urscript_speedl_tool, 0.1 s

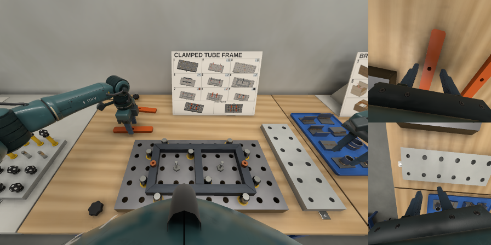R 468 360 228, -1 100 0, -31 0 95, 38. L -235 475 449, -1 100 1, -1 -1 100, 54. Base. Head 0 45. Camera 1352, 0 71 71, 100 0 0

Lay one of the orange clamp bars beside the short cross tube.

speedl(in_tool([0.000, 0.000, 0.000, 0.00, 0.00, 0.00]), a=5) # right
rq_move(167) # right
speedl(in_tool([-0.002, 0.004, 0.036, 0.00, 0.00, 0.00]), a=5) # left
rq_move(130) # left
set_base([0.000, 0.000, 0.00])
set_head([0.00, 0.00])
